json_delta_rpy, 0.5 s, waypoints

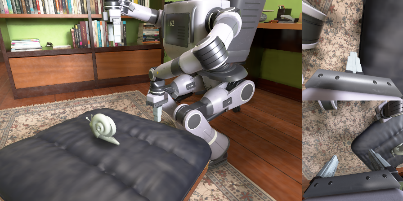R 450 -38 728, 0 0 -100, 0 100 0, 94. L 327 168 387, 0 0 -100, 92 38 0, 0. Camera 701 935 806, -38 -85 -36, -91 41 0

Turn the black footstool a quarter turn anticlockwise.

{"right": {"position": {"x": 0.0, "y": -0.1, "z": -0.1}}, "left": {"position": {"x": 18.7, "y": 10.0, "z": -26.8}, "rotation": {"roll": -0.1, "pitch": -0.1, "yaw": -0.1}, "grip": 0.01}}
